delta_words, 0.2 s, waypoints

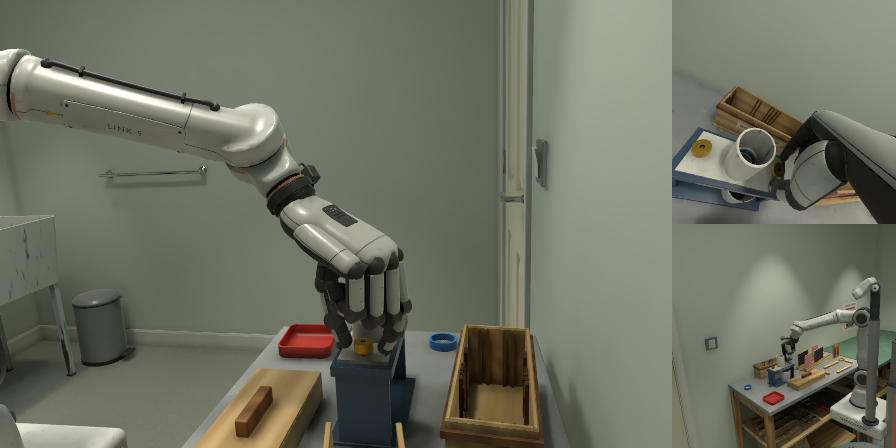R 20 279 643, 0 100 0, 88 0 -47, 20, tips 21 37 177, 22 95 178, 9 62 105, -14 57 94, -31 56 84. Camera 1245, -1 19 98, 100 6 0

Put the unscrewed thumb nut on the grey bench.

R left 1 down 2 away 2 close 6t500507499i499496500m500500499r500500500l501500500
